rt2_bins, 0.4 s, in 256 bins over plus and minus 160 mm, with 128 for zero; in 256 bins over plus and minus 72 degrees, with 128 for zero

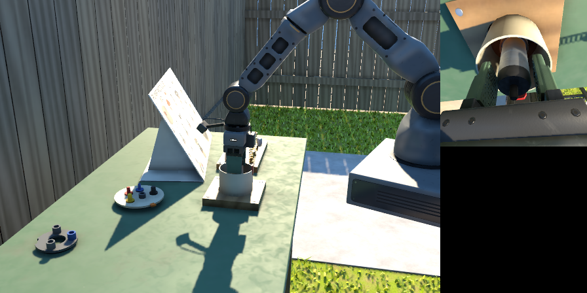R 487 190 94, 1 1 -100, 37 -93 0, 48. Base. Camera -124 1165 561, 53 -78 -34, -83 -56 0

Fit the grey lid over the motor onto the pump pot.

0 128 128 147 128 128 128 126 128 128 128
